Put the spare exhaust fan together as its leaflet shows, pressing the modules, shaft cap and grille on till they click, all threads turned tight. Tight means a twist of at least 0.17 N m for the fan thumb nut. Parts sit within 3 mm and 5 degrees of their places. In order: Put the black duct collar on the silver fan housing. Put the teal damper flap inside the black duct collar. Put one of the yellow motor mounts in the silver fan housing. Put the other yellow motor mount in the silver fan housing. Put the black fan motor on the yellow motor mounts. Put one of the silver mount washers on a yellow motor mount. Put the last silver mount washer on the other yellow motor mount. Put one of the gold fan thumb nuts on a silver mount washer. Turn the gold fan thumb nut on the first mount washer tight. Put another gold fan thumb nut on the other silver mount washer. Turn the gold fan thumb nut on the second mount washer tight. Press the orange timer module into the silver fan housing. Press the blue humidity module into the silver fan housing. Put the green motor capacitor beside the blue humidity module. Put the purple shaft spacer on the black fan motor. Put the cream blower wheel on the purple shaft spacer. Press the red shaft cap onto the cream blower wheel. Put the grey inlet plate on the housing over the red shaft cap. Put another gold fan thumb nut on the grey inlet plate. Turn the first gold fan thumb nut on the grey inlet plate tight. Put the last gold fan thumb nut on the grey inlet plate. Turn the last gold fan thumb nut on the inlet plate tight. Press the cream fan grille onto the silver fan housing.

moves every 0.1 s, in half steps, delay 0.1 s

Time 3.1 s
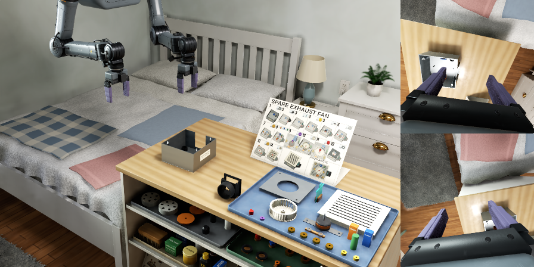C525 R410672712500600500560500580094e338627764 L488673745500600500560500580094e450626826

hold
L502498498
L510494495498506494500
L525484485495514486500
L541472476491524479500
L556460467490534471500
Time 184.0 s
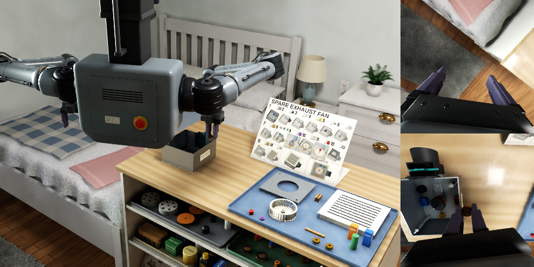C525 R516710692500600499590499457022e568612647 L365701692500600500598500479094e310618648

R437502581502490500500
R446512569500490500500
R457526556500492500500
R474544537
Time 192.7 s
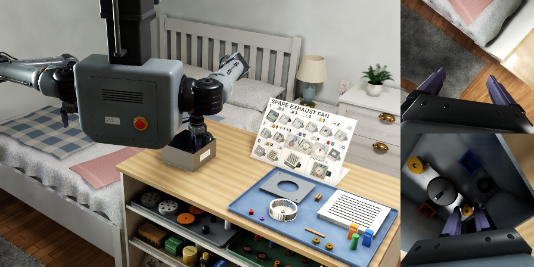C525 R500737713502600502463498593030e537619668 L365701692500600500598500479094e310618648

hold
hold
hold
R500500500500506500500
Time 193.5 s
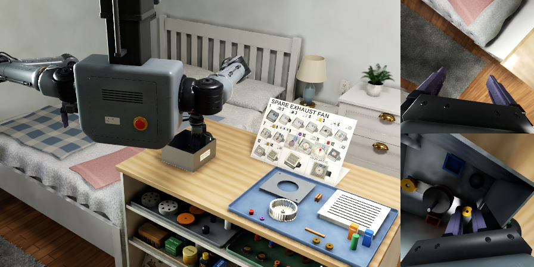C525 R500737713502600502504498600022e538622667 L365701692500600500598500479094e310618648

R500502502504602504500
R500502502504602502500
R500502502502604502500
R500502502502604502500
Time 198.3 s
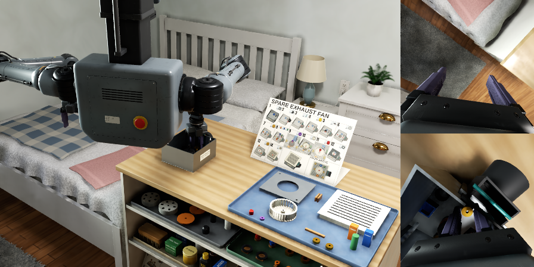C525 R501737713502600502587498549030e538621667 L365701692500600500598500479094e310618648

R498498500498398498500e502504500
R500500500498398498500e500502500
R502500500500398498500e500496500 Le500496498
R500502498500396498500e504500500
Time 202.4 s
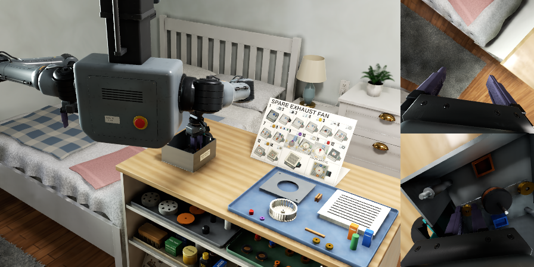C525 R500737713501600502420502440022e545642661 L365701692500600500598500479094e310618648

R500502500502520500500
R500502500500504500500
hold
hold
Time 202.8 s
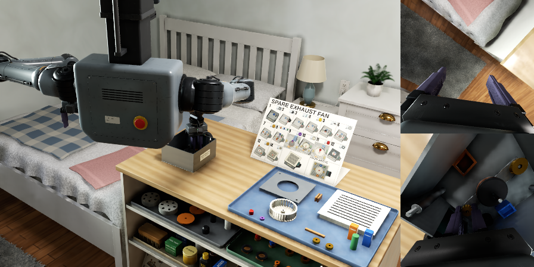C525 R500737713501600502407502463022e545642661 L365701692500600500598500479094e310618648

R500502500500498500510
R500502500500498500508
hold
hold
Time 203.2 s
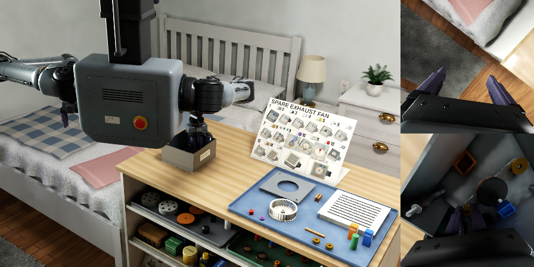C525 R500737713501600502407502463022e545642661 L365701692500600500598500479094e310618648

hold
hold
R500498500500492500500
R500498500500456498500
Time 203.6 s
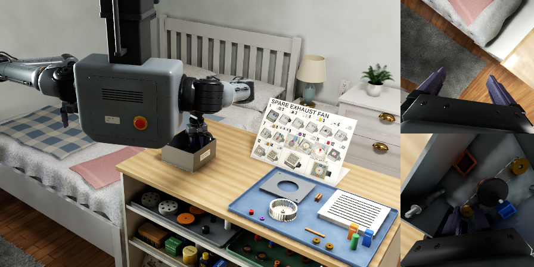C525 R500737713501600502407502463030e545642661 L365701692500600500598500479094e310618648

R500498500500418498500
R500500500498402498500e495472510
R502500500498398498500
R500498502498396498500
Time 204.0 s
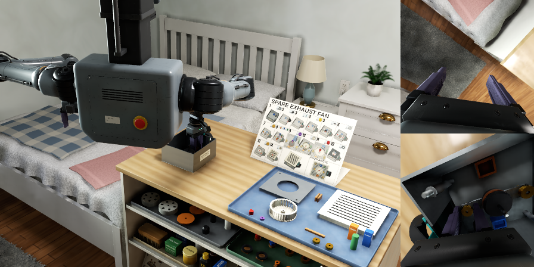C525 R500737713501600502438502422030e545639662 L365701692500600500598500479094e310618648

R500500500498398498500
R498500500500398498500e494472508
R500500500500398498500
R500500500498396496500
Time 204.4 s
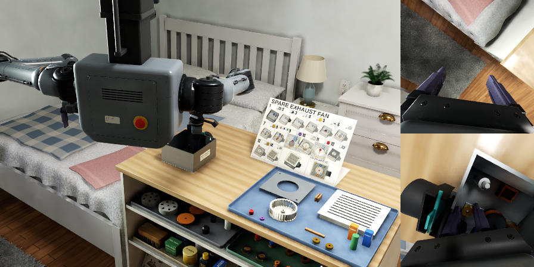C525 R500737713501600502511502401030e543633664 L365701692500600500598500479094e310618648

R500500500498398496500
R498498500498398498500e485466509
R500500500498396498500
R502500500498396498500
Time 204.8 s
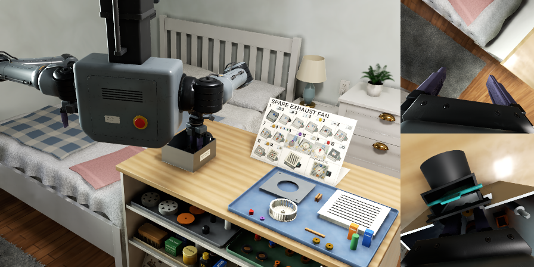C525 R500737713501600502578500438030e540627666 L365701692500600500598500479094e310618648

R500500500500398498500
R500500500500398498500e494484504
R500500500498398498500e496496500
R500500498498398498500e500498502
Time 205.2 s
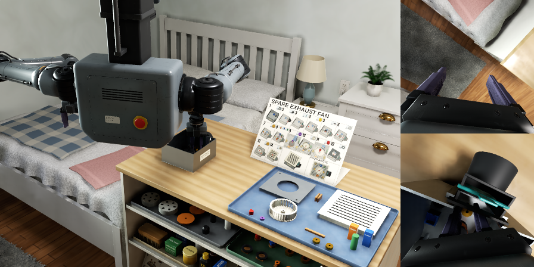C525 R500737713502600502599498512030e538621667 L365701692500600500598500479094e310618648

R500498500498398498500e500500500 Le500498500
R500500500498398498500e504508498
R500500500498398498500
R500502500498396498500e496498504
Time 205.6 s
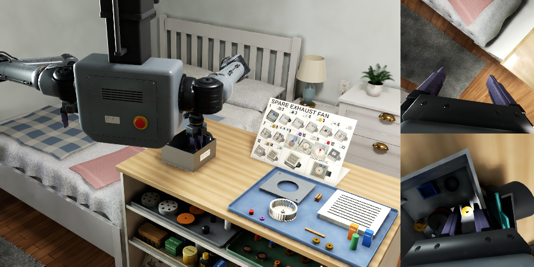C525 R500737713501600502562498578030e538622667 L365701692500600500598500479094e310618648

R500500500500396498500e504504498 Le500502498
R502500500500398498500
R500500500498404498500
R498498502498440498500
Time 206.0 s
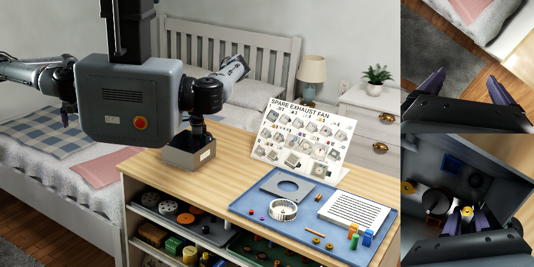C525 R501737713501600502489498599030e537620667 L365701692500600500598500479094e310618648

hold
R500500500500498500500
R500500500500500500470
R500500500
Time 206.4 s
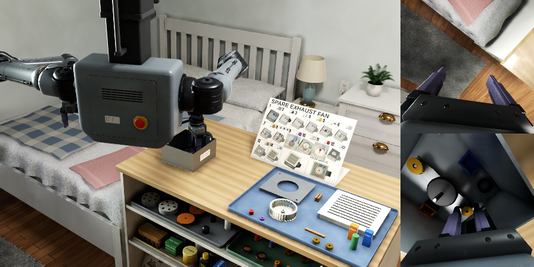C525 R500737713502600502463499593030e535618668 L365701692500600500598500479094e310618648

hold
hold
hold
hold
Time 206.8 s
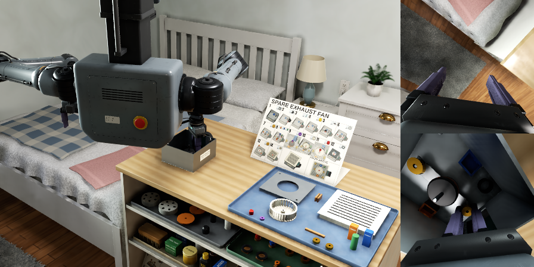C525 R500737713502600502463499593022e535618668 L365701692500600500598500479094e310618648

R500500500502508500500
R500500500502544502500
R500500500502582502500
R500502502502600502500
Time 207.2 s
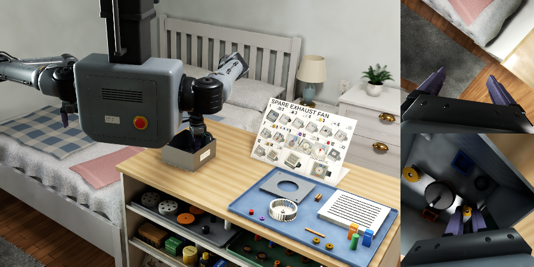C525 R500737713502600502485499599022e536619668 L365701692500600500598500479094e310618648

R500502502504602504500
R500502500504602504500
R500502500504602502500
R500502500502604502500
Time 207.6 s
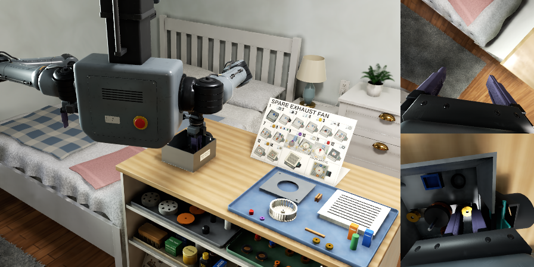C525 R500737713502600502559498581022e540626666 L365701692500600500598500479094e310618648

R500502500502604502500
R500502500502602502500
R500502500502602502500
R500502500504604504500
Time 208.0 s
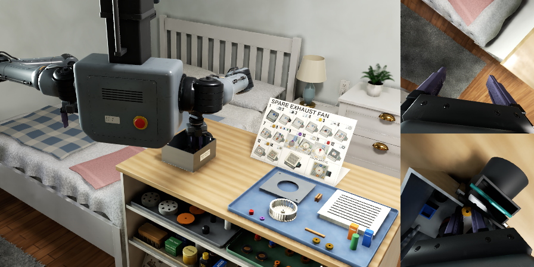C525 R500737713502600501599498516022e542633664 L365701692500600500598500479094e310618648

R500502500504604504500
R500502500502602504500
R500502500500602504500
R500502500502602504500e502520494
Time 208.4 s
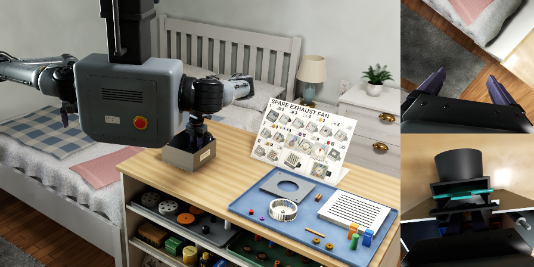C525 R500737713501600502581500441022e544639662 L365701692500600500598500479094e310618648

R500502500502602502500
R500502500502604502500e502508496
R500502500502604504500e504500498
R500502500504602504500e504498500
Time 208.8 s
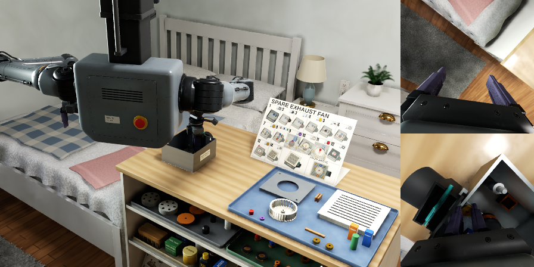C525 R500737713501600501505501400022e544642661 L365701692500600500598500479094e310618648

R500502500504602502500e504502498
R500502500502602502500e502502498
R500502502502604502500e500496500
R500502502502604502500e500498500
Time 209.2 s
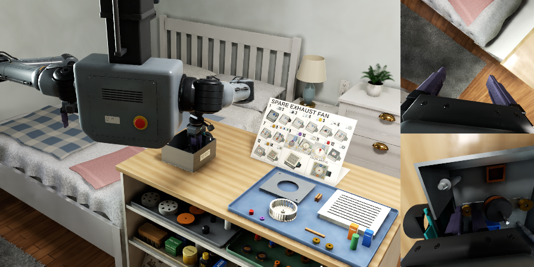C525 R500737713501600502433502426022e545642661 L365701692500600500598500479094e310618648

R500502502504596502500e502504498
R500502502502558502500
R500502502502520500500
hold
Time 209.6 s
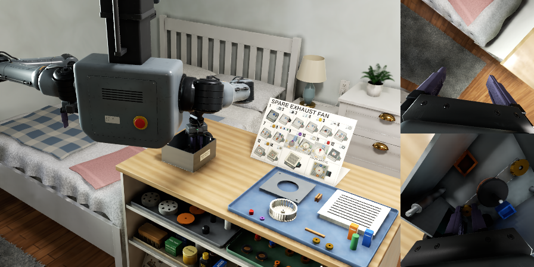C525 R500737713501600502407502463022e545642661 L365701692500600500598500479094e310618648

hold
R500502502502500500510
R500502502500498500508
R500502502500498500500
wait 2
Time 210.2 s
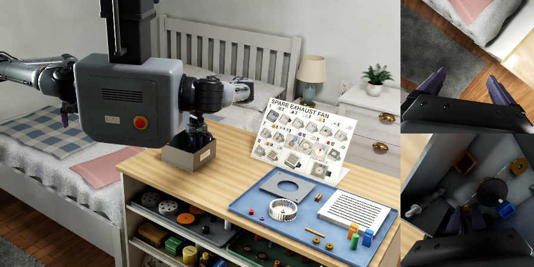C525 R500737713501600502407502463022e545643661 L365701692500600500598500479094e310618648

hold
hold
hold
R500500500
hold
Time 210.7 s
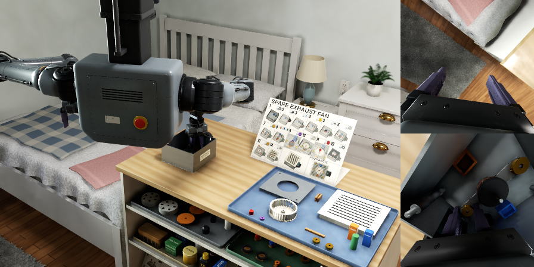C525 R500737713501600502407502463030e545643661 L365701692500600500598500479094e310618648

R500500500500492500500
R500500500500456500500
R500498500500418498500e500474508
R500498500500400496500
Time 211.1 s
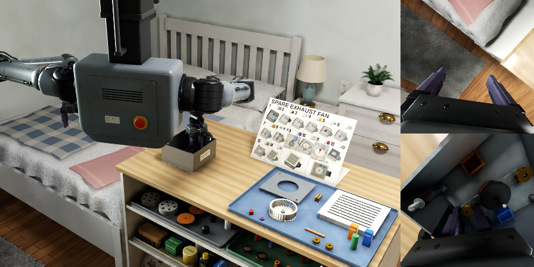C525 R501737713501600502424502435030e545640662 L365701692500600500598500479094e310618648

R498498502498398498500
R500500500498398498500
R500500500498398498500
R500500498498398498500e491470510
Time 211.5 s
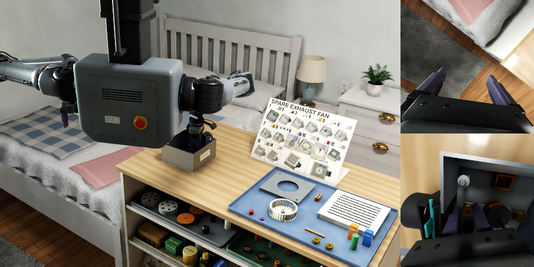C525 R500737713501600502482502402030e544636663 L365701692500600500598500479094e310618648

R500500500500396498500
R500500500500396498500
R500500500498398496500
R500498500498398496500e483468511
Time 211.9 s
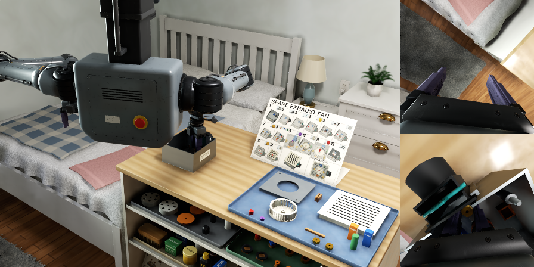C525 R500737713501600502557501418030e542630665 L365701692500600500598500479094e310617648

R498500502498396498500
R500500500498398498500
R500500500500398498500
R500500500498398498500e490484503
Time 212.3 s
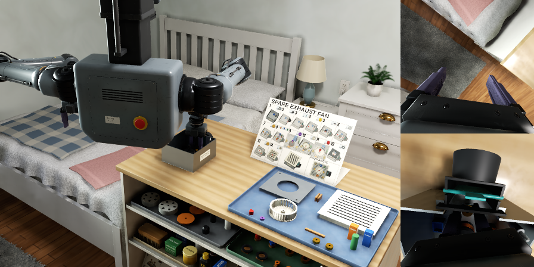C525 R500737713502600502598499482030e539624667 L365701692500600500598500479094e310618648

R502500500498398498500e496494504
R500500498498398498500e500498500 Le498496500
R500500500498396498500e502500500 Le500498502
R500500500498396498500e502504500
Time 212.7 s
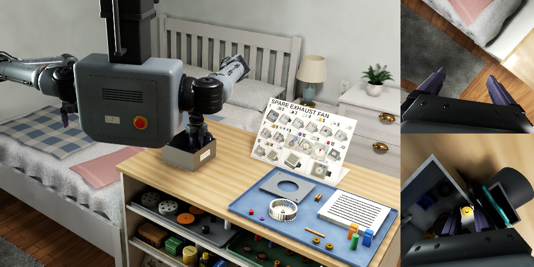C525 R500737713502600502576498565030e538622667 L365701692500600500598500479094e310618648

R500500500500398498500e500496502
R500500500500398498500e500496500 Le498502502
R500500500498398498500e502504500
R500500500498398498500
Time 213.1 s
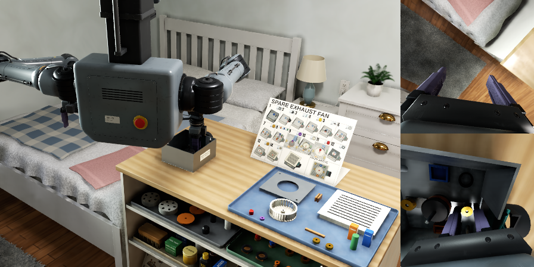C525 R500737713501600502518498598030e538621667 L365701692500600500598500479094e310618648

R500500500498404498500
R498498502500440498500
R500500500500480500500
hold
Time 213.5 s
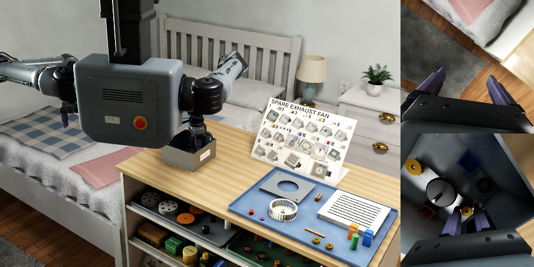C525 R500737713502600502463498593030e536619668 L365701692500600500598500479094e310618648

R502500500500500500470
hold
hold
hold
hold
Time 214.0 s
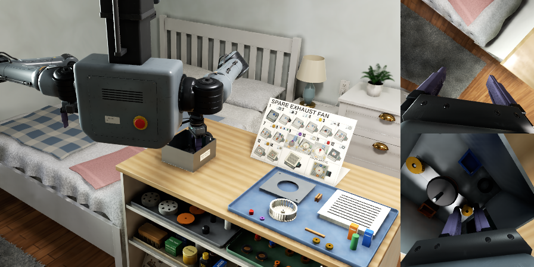C525 R501737713501600502463499593025e536618668 L365701692500600500598500479094e310618648

hold
R500500500500508500500
R498500500500544500500
R498500500502582502500
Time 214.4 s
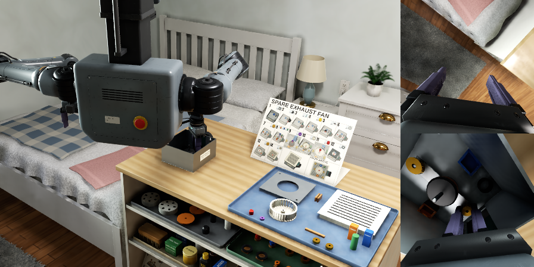C525 R501737713502600502469499595022e536620668 L365701692500600500598500479094e310618648

R498502500502600502500
R500502500502604504500
R498502502504604504500
R500502502504602502500
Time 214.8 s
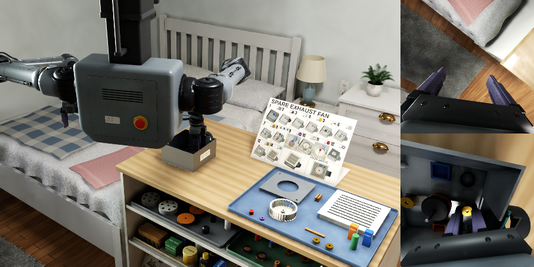C525 R501737713502600501533498594022e539625667 L365701692500600500598500479094e310618648

R500502502504602502500
R500502502504604502500
R500502502502602502500
R500502502502602504500
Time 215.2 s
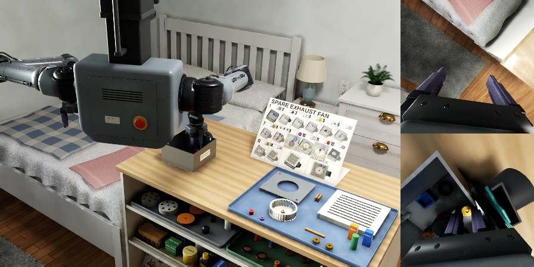C525 R500737713502600501590498543022e542631665 L365701692500600500598500479094e310618648

R500502502504604504500
R500502502504604502500
R500502502502602502500
R500502502502602504500e504520492
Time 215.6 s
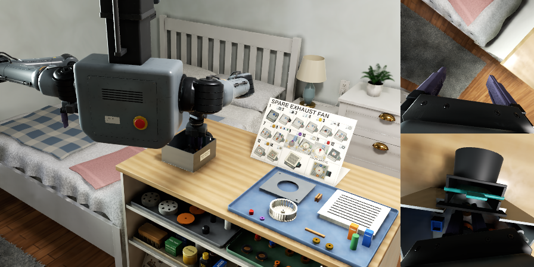C525 R500737713502600502594499467022e544638663 L365701692500600500598500479094e310618648

R500502502502604504500
R502502502502604502500
R502502502504602502500e504508496
R502502502504602502500e506500496
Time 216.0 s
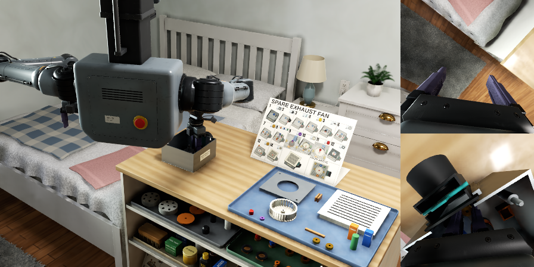C525 R500737713502600501534500406022e544642661 L365701692500600500598500479094e310618648

R502502502504602502500e504498498
R502502500504604502500e504496500
R502502500504604502500e504500498
R502502500502602502500e502500498
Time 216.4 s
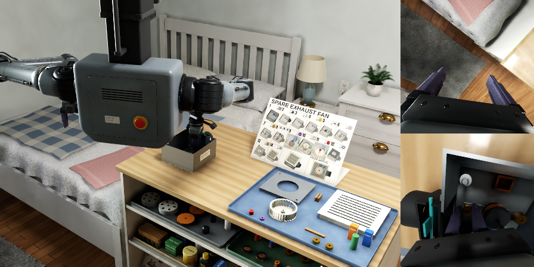C525 R500737713501600502467502406022e544642661 L365701692500600500598500479094e310618648

R502502500502602502500e502502498
R502502500502596502500e502504498
R502502500502560502500
hold
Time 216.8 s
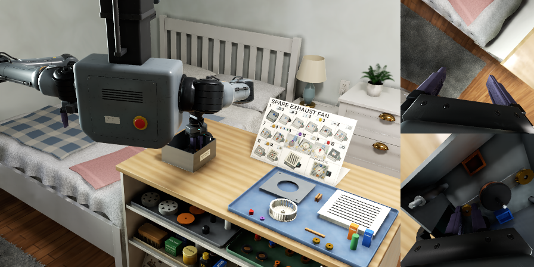C525 R500737713501600502411502455022e544642661 L365701692500600500598500479094e310618648

hold
R500502500500500500500
hold
R500502500500500500510
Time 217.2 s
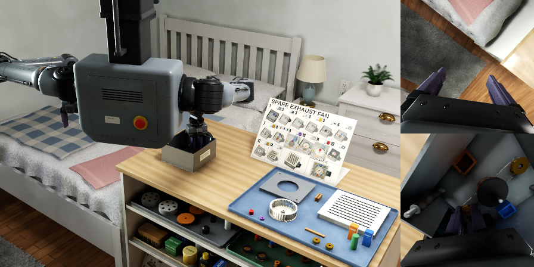C525 R500737713501600502407502464022e545643661 L365701692500600500598500479094e310618648

R500502500500498500508
hold
hold
hold
R500500500
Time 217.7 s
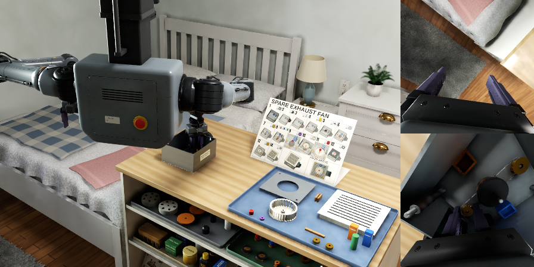C525 R500738713501600502407502463030e545643661 L365701692500600500598500479094e310618648

R500498500500492500500
R500498500500456500500
R500498500500418498500e500474508
R500498500498400496500
